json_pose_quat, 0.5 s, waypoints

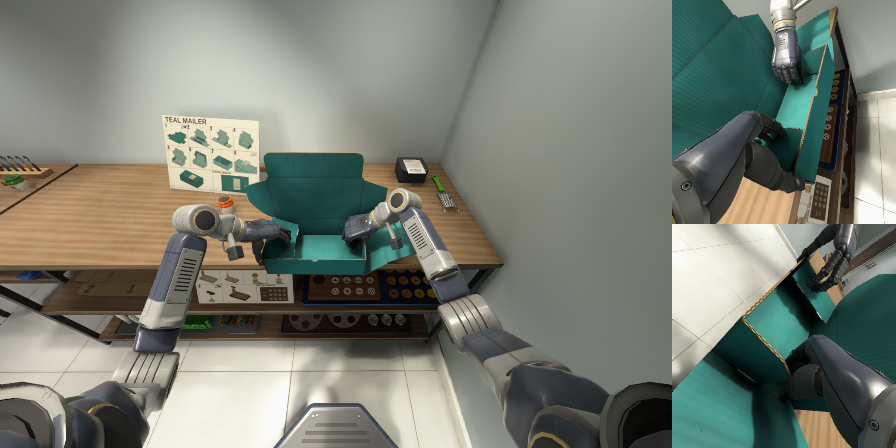R 598 -63 19, 22 2 -98, -1 100 2, 0, tips 18 45 123, 18 58 126, 3 53 124, -12 47 120, -27 54 109. L 518 180 78, 5 -6 -100, -64 77 -8, 74, tips 17 -3 126, 21 -89 126, 4 -95 125, -13 -93 121, -27 -90 109. Base. Head 0 45. Camera 112 0 596, 71 0 -70, 0 -100 0
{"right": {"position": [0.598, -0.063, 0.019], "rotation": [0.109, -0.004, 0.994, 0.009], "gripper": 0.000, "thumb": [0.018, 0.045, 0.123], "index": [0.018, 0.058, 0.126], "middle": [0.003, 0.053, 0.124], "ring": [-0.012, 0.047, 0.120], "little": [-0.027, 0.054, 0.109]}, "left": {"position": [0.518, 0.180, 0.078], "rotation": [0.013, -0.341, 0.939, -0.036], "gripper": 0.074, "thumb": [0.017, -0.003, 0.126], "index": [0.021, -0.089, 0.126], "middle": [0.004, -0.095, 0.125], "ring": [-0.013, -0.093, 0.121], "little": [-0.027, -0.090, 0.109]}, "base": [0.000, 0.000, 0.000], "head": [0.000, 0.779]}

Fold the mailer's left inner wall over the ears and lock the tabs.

{"right": {"position": [0.597, -0.063, 0.000], "rotation": [0.105, -0.006, 0.994, 0.004], "thumb": [0.019, 0.074, 0.107], "index": [0.020, 0.038, 0.117], "middle": [0.004, 0.047, 0.121], "little": [-0.027, 0.053, 0.109]}, "left": {"position": [0.540, 0.187, 0.072], "rotation": [0.007, -0.157, 0.987, -0.041], "gripper": 0.049, "thumb": [0.016, -0.020, 0.125], "index": [0.020, -0.079, 0.126], "middle": [0.004, -0.087, 0.125], "ring": [-0.012, -0.085, 0.121], "little": [-0.027, -0.087, 0.109]}}
